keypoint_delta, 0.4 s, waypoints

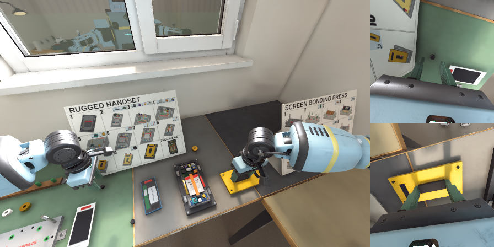R 227 512 260, 0 100 0, -96 0 -30, 63. L -329 489 227, 0 100 0, 29 0 -96, 39. Base. Head -3 41. Camera 536, 0 66 75, 100 0 0

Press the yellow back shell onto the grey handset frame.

R497460499489500501509500500 B500500500
